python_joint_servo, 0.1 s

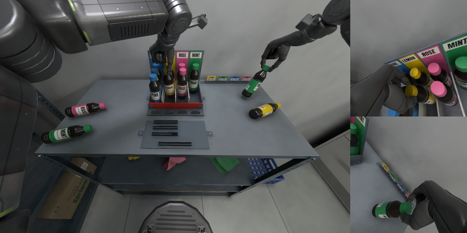R joints 110 47 -76 56 91 -77 -11, 653 -382 1057, 0 0 -100, 94 34 0, 13, tips 15 26 124, 15 64 126, 7 45 62, -10 43 56, -22 42 51. L joints 128 9 -107 70 84 -87 85, 620 51 1056, 2 1 -100, -89 -46 -2, 13, tips 16 -27 124, 16 -64 126, 6 -45 63, -10 -43 55, -22 -41 51. Torso joints 206. Base. Head 2 40. Camera 145 0 1289, 67 2 -74, 3 -100 -1
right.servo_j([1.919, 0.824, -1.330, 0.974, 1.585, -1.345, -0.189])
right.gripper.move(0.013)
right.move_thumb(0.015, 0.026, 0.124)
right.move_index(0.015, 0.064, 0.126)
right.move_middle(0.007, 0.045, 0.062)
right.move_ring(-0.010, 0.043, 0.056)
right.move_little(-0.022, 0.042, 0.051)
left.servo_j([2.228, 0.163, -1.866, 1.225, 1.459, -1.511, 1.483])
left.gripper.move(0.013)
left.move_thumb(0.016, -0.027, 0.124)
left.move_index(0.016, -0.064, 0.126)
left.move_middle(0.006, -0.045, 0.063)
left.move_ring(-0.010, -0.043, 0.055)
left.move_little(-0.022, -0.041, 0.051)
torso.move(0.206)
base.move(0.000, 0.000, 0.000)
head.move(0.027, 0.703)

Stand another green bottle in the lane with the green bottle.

right.servo_j([1.919, 0.823, -1.329, 0.972, 1.586, -1.346, -0.190])
right.gripper.move(0.000)
right.move_thumb(0.017, 0.044, 0.119)
right.move_index(0.018, 0.046, 0.120)
right.move_ring(-0.011, 0.043, 0.055)
left.servo_j([2.224, 0.177, -1.868, 1.249, 1.452, -1.507, 1.496])
left.gripper.move(0.000)
left.move_thumb(0.018, -0.044, 0.120)
left.move_index(0.018, -0.048, 0.120)
left.move_little(-0.021, -0.041, 0.051)
